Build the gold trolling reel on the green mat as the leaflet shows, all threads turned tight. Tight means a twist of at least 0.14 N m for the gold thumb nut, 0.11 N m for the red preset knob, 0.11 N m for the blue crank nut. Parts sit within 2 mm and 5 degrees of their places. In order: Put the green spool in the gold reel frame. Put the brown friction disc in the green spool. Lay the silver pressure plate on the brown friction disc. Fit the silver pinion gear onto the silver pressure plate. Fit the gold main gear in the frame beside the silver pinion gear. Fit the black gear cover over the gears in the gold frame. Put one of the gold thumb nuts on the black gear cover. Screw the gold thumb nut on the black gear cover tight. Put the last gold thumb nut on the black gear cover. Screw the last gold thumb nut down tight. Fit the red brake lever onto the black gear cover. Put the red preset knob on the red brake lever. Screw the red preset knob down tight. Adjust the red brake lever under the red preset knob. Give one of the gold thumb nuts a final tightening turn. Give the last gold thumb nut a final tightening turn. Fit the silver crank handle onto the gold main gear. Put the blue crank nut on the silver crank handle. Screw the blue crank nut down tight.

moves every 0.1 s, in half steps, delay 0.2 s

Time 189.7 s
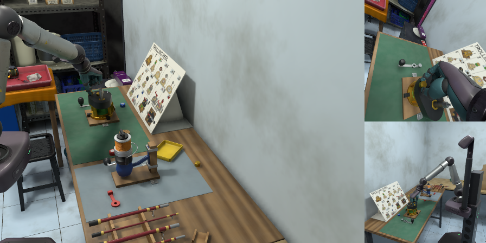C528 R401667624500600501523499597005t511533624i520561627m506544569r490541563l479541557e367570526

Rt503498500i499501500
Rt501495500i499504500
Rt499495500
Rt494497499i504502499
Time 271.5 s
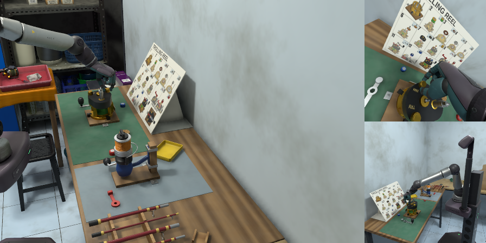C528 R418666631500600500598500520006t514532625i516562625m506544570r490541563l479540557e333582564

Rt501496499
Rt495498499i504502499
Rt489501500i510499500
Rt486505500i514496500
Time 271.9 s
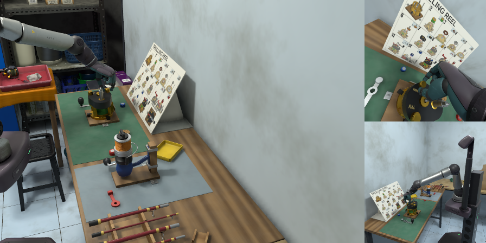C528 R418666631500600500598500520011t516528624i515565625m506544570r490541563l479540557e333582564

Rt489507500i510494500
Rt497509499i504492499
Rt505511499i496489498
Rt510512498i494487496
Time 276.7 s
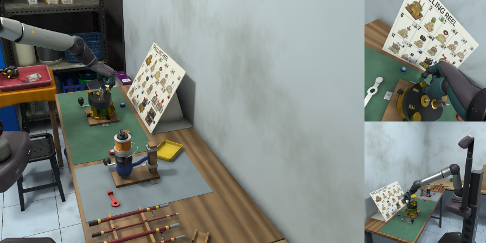C528 R418666631500600500598500520000t506536624i526558626m506544570r490541563l479540557e333582564

Rt511510497
Rt511511496i495489496
Rt510513496
Rt509513496
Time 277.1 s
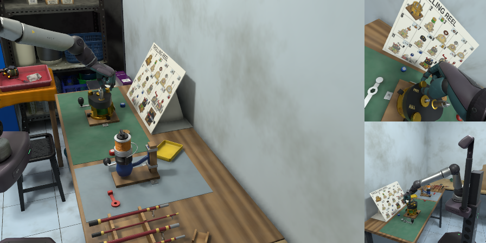C528 R418666631500600500598500520004t510533625i520561626m506544570r490541563l479540557e333582564

Rt504499500i499501500
Rt503496500i499504500
hold
Rt497498499i503503499
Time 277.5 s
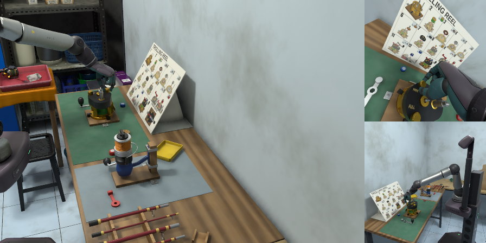C528 R418666631500600500598500520008t515531625i516563626m506544570r490541563l479540557e333582564

Rt490501499i509500499
Rt486504500i513496500
Rt487506500i511494500
Rt495508500i505492500
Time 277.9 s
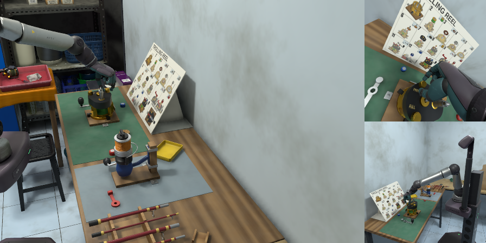C528 R418666631500600500598500520011t510529624i521565625m506544570r490541563l479540557e333582564

Rt504511499i498490498
Rt510513498i494487497
Rt511508499i494490497
hold
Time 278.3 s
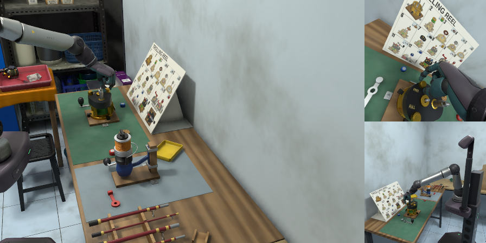C528 R418666631500600500598500520000t503537624i528557625m506544570r490541563l479540557e333582564

Rt511508498i495491496
Ri495491496
Rt511509497i494491496
Rt511510497i494490496
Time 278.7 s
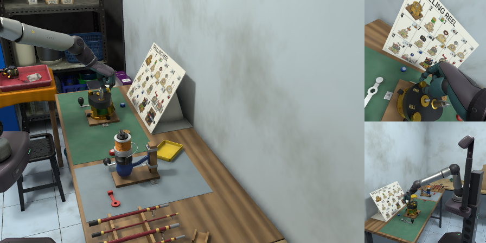C528 R418666631500600500598500520000t506535625i526558626m506544570r490541563l479540557e333582564

Rt512511496i495489495
Ri496488496
Rt510513496
Rt504500500i497500500
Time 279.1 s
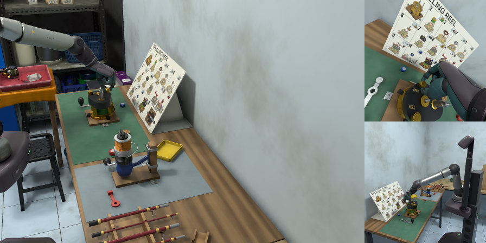C528 R418666631500600500598500520005t511532625i519561626m506544570r490541563l479540557e333582564

Rt503497500i499503500
Rt501496499i499504499
Rt498497499i501503499
Rt492499500i506501500
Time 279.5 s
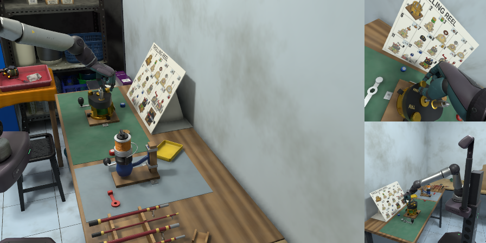C528 R418666631500600500598500520009t517530625i515564626m506544570r490541563l479540557e333582564

Rt487503500i512497500
Rt486506500i513494500
Rt492507500i508493500
Rt500509500i500491499
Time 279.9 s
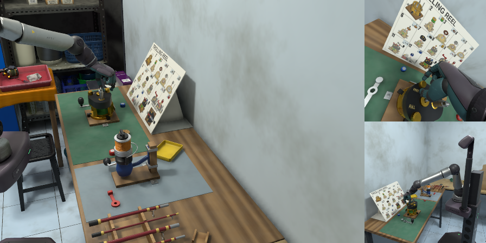C528 R418666631500600500598500520009t507529624i524564625m506544570r490541563l479540557e333582564

Rt508512499i495488497
Rt510512498i493488496
Rt511507499i495491497
Ri495491497
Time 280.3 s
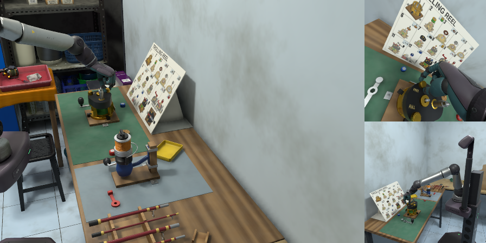C528 R418666631500600500598500520000t504537625i528557625m506544570r490541563l479540557e333582564

Rt511507498i496491496
Rt511508497i495491496
Rt512509496i495490495
Rt512510496i495490495
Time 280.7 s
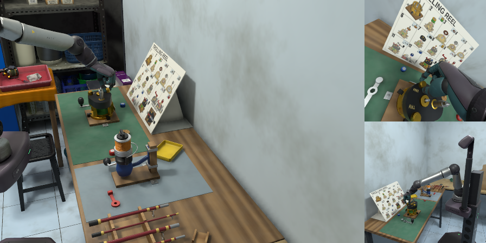C528 R418666631500600500598500520001t506535625i525559626m506544570r490541563l479540557e333582564

Rt511512496i495489496
hold
Rt508514496
Rt503499500i498501500
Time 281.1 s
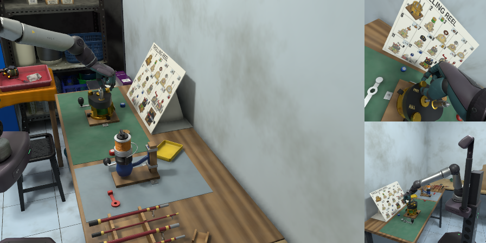C528 R418666631500600500598500520005t513532624i518562625m506544570r490541563l479540557e333582564

Rt502496500i499504500
Rt500495500
Rt495497500i504502500
Rt489501500i510499500
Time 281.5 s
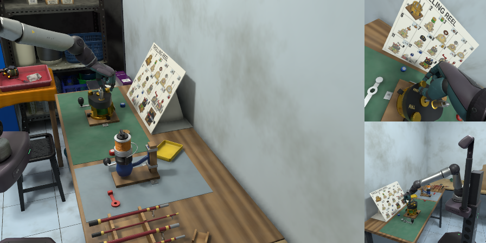C528 R418666631500600500598500520009t517530625i515564626m506544570r490541563l479540557e333582564

Rt486505500i513495500
Rt489508499i510493499
Rt497509500i504492499
Rt505511499i497490498
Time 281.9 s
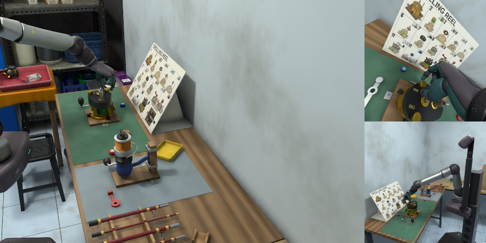C528 R418666631500600500598500520008t504530625i527563626m506544570r490541563l479540557e333582564

Rt510512498i494488496
Rt511508499i494491497
Rt510507499
Rt510507498i495491496
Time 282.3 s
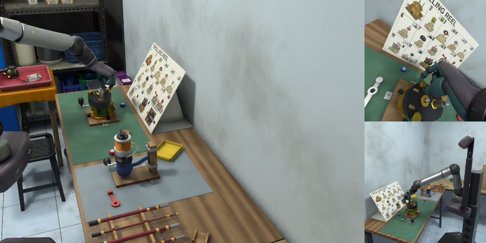C528 R418666631500600500598500520000t504537624i527557625m506544570r490541563l479540557e333582564

R499500497t511508497i495491496
Rt511509497i494491496
Rt512510497
Rt511511496i495489496
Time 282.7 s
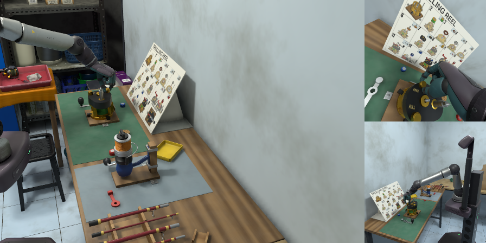C528 R418666631500600500598500520002t507535624i524559625m506544570r490541563l479540557e333582564

Rt511512496
hold
Rt504500500i498500500
Rt502497500i498503500
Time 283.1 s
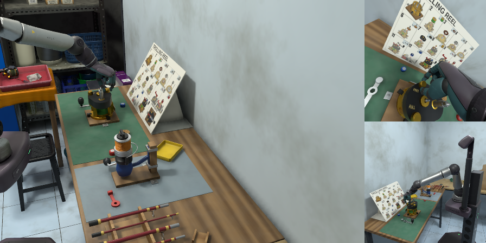C528 R418667631500600500598500520006t514532625i517562626m506544570r490541563l479540557e333582564

Rt501496500i498504500
Rt498497499i502503499
Rt492499499i508501499
Rt487504500i513497500
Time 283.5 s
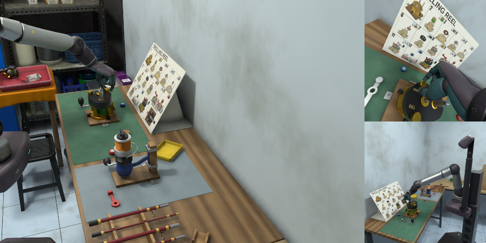C528 R418667631500600500598500520010t516529625i515565626m506544570r490541563l479540557e333582564

Rt486506500i512494500
Rt493508500i506493500
Rt502510499i499490498
Rt509512499i494488497
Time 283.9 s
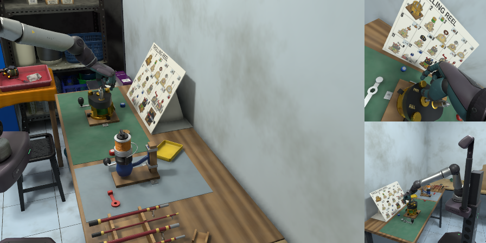C528 R418667631500600500598500520006t502532624i529562625m506544570r490541563l479540557e333582564

Rt510512498i494488496
Rt510507499i495491497
Rt510507499i495491497
Rt511507498i495491496
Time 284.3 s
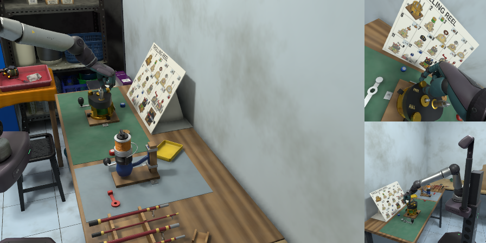C528 R418666631500600500598500520000t504537624i527557625m506544570r490541563l479540557e333582564

Rt511508497i494491496
Rt512509497
Rt511511496i495489495
Rt510512496i496488496
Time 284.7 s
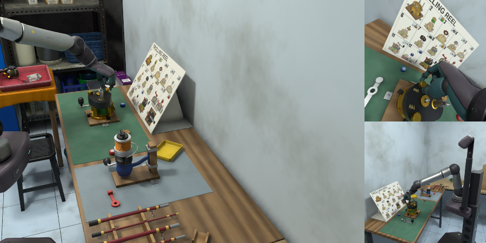C528 R418667631500600500598500520003t508534624i522560626m506544570r490541563l479540557e333582564

Rt509513496
hold
Rt503498500i499502500
Rt502495500i499504500
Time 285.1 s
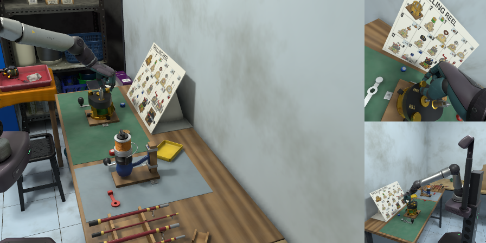C528 R418667631500600500598500520006t514532625i516562626m506544570r490541563l479540557e333582564

Rt500496499i500504499
Rt494498499i505502499
Rt488502500i511498500
Rt486506500i513495500
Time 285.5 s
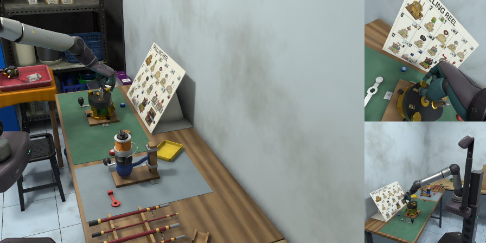C528 R418667631500600500598500520011t516528624i515565625m506544570r490541563l479540557e333582564

Rt490508500i509493500
Rt499509500i502492499
Rt507511499i496489498
Rt511512498i494487496
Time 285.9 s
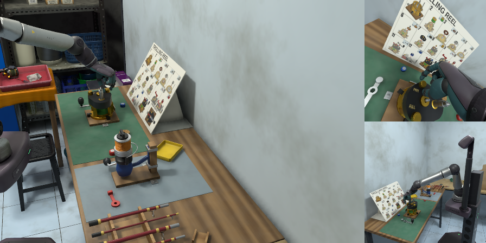C528 R418667631500600500598500520003t501534624i529560625m506544570r490541563l479540557e333582564

Rt511507499i495490497
Ri495491497
Rt511508498i495491496
Ri494491496
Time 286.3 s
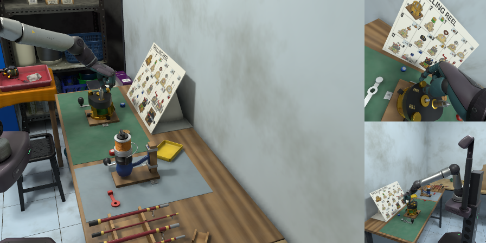C528 R418667631500600500598500520000t505536624i527558625m506544570r490541563l479540557e333582564

Rt511510497i494490496
Rt511510496i494489495
Rt510512496
Rt509513495i497488495
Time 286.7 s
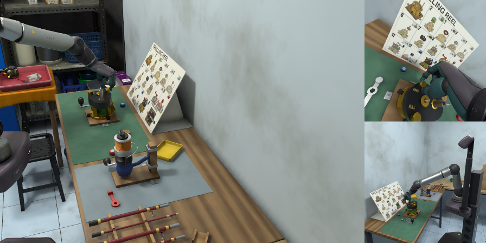C528 R418666631500600500598500520004t509534625i521561626m506544570r490541563l479540557e333582564

Ri499487496
Rt502499499i498501500
Rt501496500i499504500
Rt500495500i499504500
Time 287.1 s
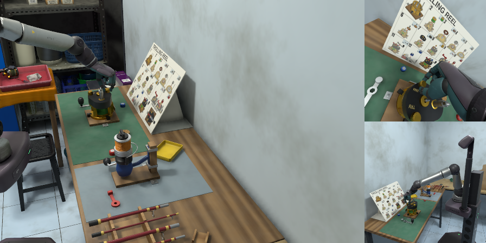C528 R418667631500600500598500520005t516532624i515562625m506544570r490541563l479540557e333582564

Rt496497500i503503500
Rt490500500i509500500
Rt486504500i513496500
Rt488507500i512494500
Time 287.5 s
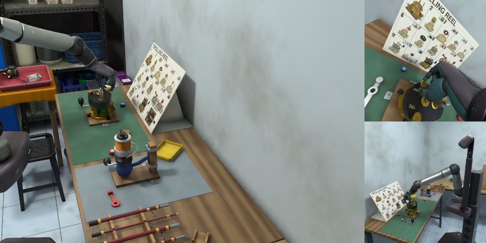C528 R418667631500600500598500520012t514528624i517566625m506544570r490541563l479540557e333582564

Rt495508500i505492499
Rt504511499i498490498
Rt510513498i494487496
Rt511508499i494491497
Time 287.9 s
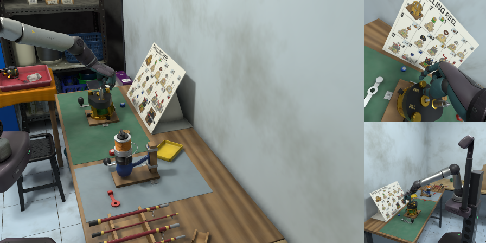C528 R418667631500600500598500520001t502535624i529559625m506544570r490541563l479540557e333582564

hold
Rt510507499i495492497
Rt510508498i495491497
Rt511508497i495491496
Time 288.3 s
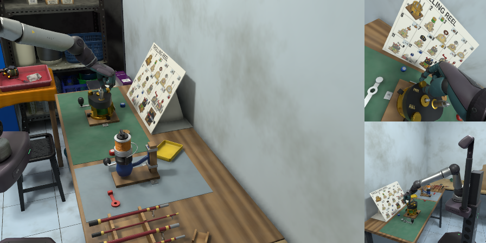C528 R418666631500600500598500520000t505537625i526558625m506544570r490541563l479540557e333582564

Rt511509496i495490496
Rt511511496i495489496
Rt510512496
Rt509513496i498488496
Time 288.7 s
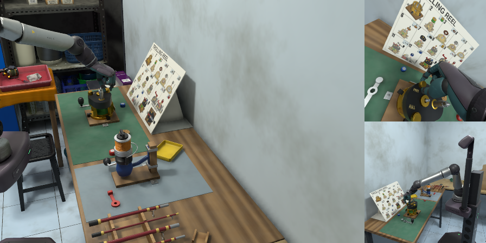C528 R418667631500600500598500520004t510533624i521560626m506544570r490541563l479540557e333582564

Rt504500499i498500499
Rt502497499i498503499
Rt502496500i499505500
Rt499497500i501503500
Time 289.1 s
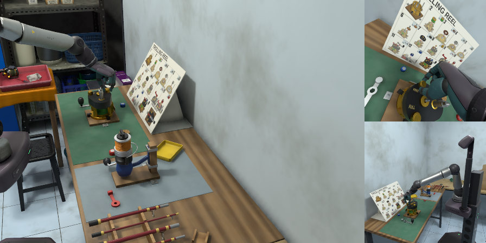C528 R418667631500600500598500520007t516531624i516563626m506544570r490541563l479540557e333582564

Rt493499500i507501500
Rt487503500i512497500
Rt486506500i513494500
Rt491507500i507493500
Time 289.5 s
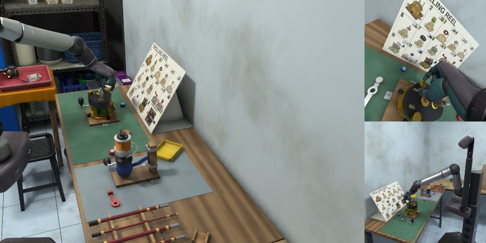C528 R418667631500600500598500520011t513528624i519566625m506544570r490541563l479540557e333582564

Rt500509499i500491498
Rt508512499i495488497
Rt510512498i494488496
Rt510507499i494491497
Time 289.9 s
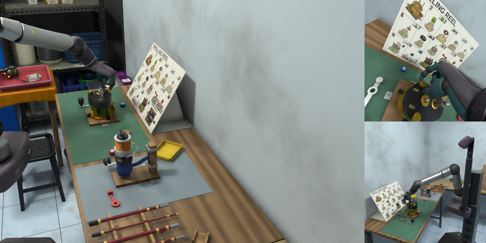C528 R418667631500600500598500520000t503537624i528558625m506544570r490541563l479540557e333582564

Rt510507499
Rt511507498
Ri495491496
Rt512509497i495491496
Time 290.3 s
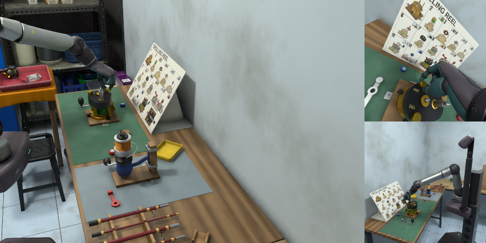C528 R418666631500600500598500520000t505536625i525558625m506544570r490541563l479540557e333582564

Rt512510496i495490495
Ri495489496
Rt510513496
hold
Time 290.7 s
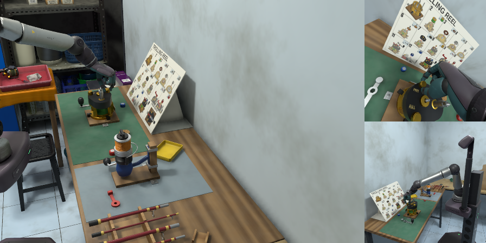C528 R418667631500600500598500520005t511533624i520561625m506544570r490541563l479540557e333582564

Rt503499500i499501500
Rt501496500i499504500
Rt500495500
Rt495497499i504502499
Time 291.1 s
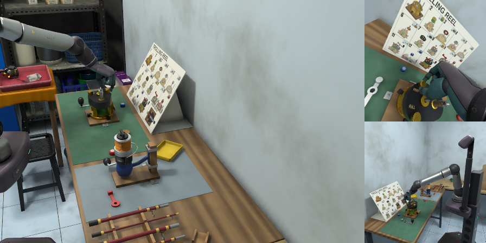C528 R418667631500600500598500520007t516531625i515563626m506544570r490541563l479540557e333582564

Rt489501500i510499500
Rt486505500i513495500
Rt489508500i510493500
Rt497509499i504492499
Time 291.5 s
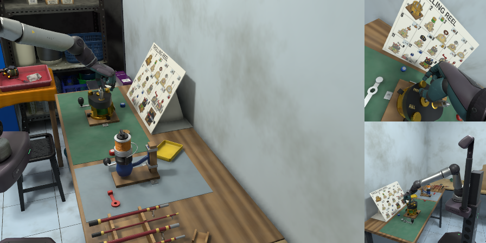C528 R418667631500600500598500520011t509528624i522565625m506544570r490541563l479540557e333582564

Rt505511499i497490498
Rt510512498i494488496
Rt511507499i494490497
Ri495491497
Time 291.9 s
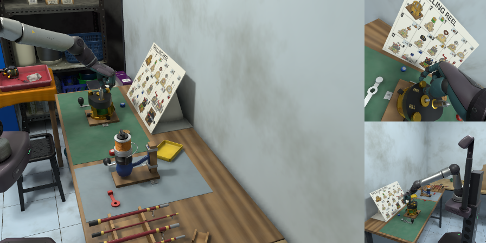C528 R418667631500600500598500520000t503537624i528557625m506544570r490541563l479540557e333582564

Rt510507498
Rt511508498i495491496
Rt511509497i494490495
Rt511510497
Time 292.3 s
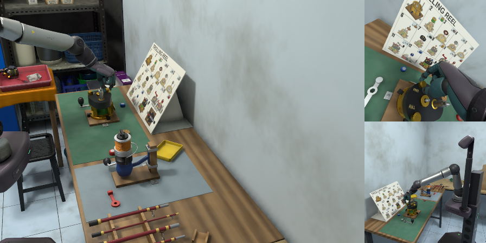C528 R418666631500600500598500520000t506536624i525558626m506544570r490541563l479540557e333582564

Rt511511496i495489495
Rt510512496
Rt509513496i498488496
Rt504500500i498500500
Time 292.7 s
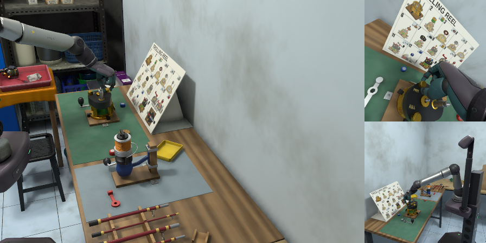C528 R418667631500600500598500520005t511532625i518562625m506544570r490541563l479540557e333582564

Rt503497500i499503500
Rt502496500i499504500
Rt498497500i502503500
Rt491499500i507500500
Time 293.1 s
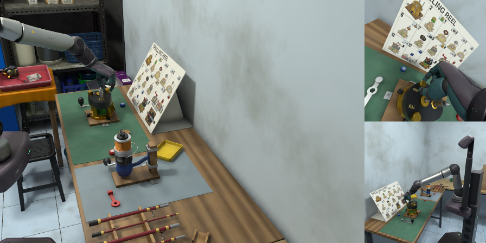C528 R418667631500600500598500520009t516530625i515564625m506544570r490541563l479540557e333582564

Rt486504500i512496500
Rt487507500i512494500
Rt494508499i507493499
Rt502510499i499491498
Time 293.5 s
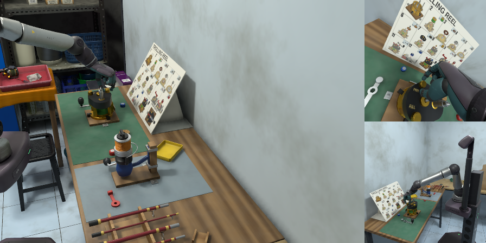C528 R418667631500600500598500520009t505530625i525564626m506544570r490541563l479540557e333582564

Rt509512498i494488497
Rt510511498i494488496
R499500497t511507499i495491497
hold
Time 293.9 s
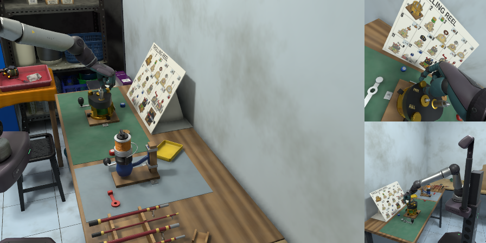C528 R418667631500600500598500520000t504537624i527558625m506544570r490541563l479540557e333582564

Rt511508498i495491496
Rt511509497i494491496
Rt512509497
Rt512510496i495489496
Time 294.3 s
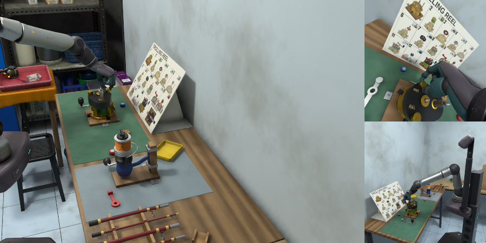C528 R418667631500600500598500520001t506535625i525559625m506544570r490541563l479540557e333582564

Rt511512496i496488496
hold
Rt508513496
Rt503498500i499502500
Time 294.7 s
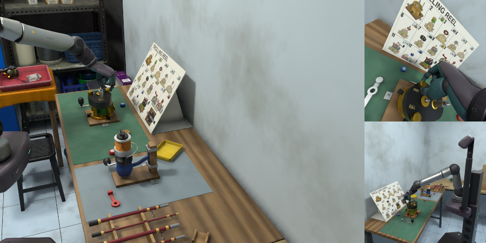C528 R418667631500600500598500520005t513532625i517562626m506544570r490541563l479540557e333582564

Rt502495500i499504500
Rt499495499
Rt494498499i505502499
Rt488502500i511498500
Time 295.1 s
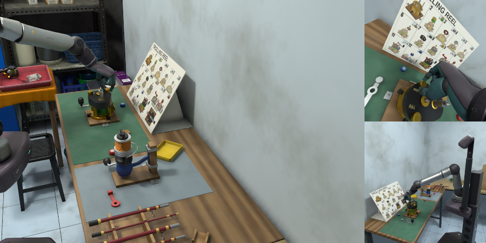C528 R418667631500600500598500520010t517529625i516565626m506544570r490541563l479540557e333582564

Rt486506500i513495499
Rt490507500i509493500
Rt499509500i502492499
Rt507511499i496489498
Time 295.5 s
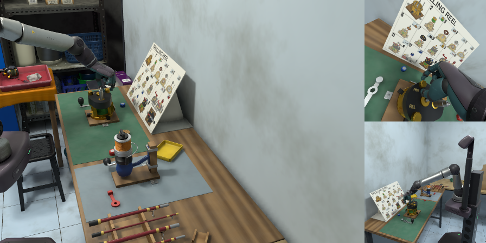C528 R418667631500600500598500520007t504531624i527562625m506544570r490541563l479540557e333582564

Rt510513498i494487496
Rt510507499i494491497
Rt510507499
Rt510507498i494491496
